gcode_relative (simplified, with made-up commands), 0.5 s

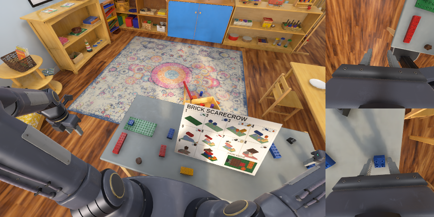R 415 -705 19, 0 0 -100, -10 -100 0, 45. L 279 486 187, 0 1 -100, 2 -100 -1, 45. Base. Camera 46 14 768, 61 13 -78, 20 -98 0

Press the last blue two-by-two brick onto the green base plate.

T1 G91 G1 X-0.3 Y0.2 Z0.0 A0.0 B0.0 C0.0 S16.2
